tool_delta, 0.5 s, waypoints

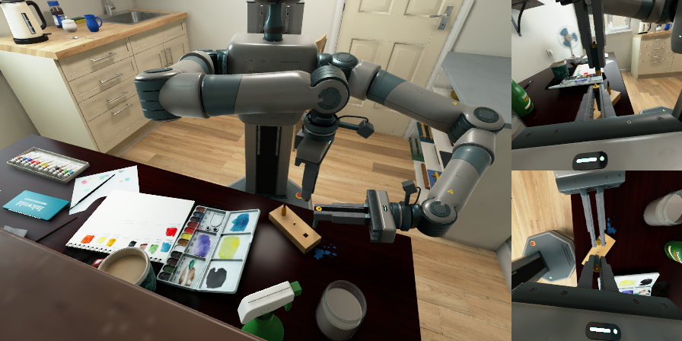R 133 450 457, 0 100 0, -47 0 -88, 14. L 167 507 440, -96 17 21, 21 -1 98, 13. Base. Camera 610, 1 64 76, 100 -1 0

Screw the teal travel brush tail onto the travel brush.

R541486501500500500494 L498512489500500500487 B500500500
